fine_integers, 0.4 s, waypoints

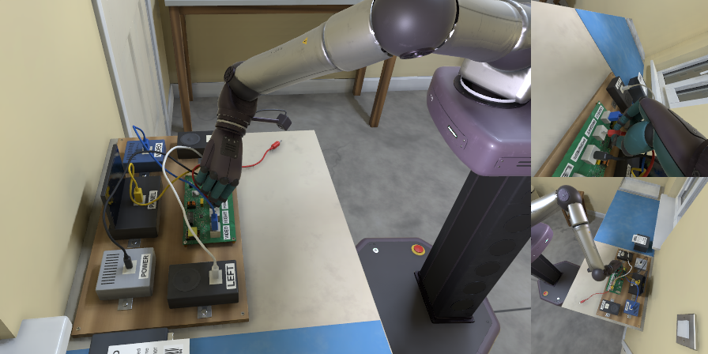R 608 126 79, 41 9 -91, -8 99 6, 0, tips 14 36 124, 17 57 126, 6 44 68, -10 40 60, -21 40 54. Base. Camera 545 690 656, -5 -74 -68, -100 4 3
60763,12591,7864,-949,27135,1026,0,1421,3581,12444,1731,5657,12560,644,4403,6777,-950,3999,6011,-2065,3986,5445,0,0,0

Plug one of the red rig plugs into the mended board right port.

60187,12547,8396,-832,24228,1706,44,1748,5892,11548,1996,3456,11549,648,4410,6334,-1000,4045,5743,-2097,4083,5125,19,57,6
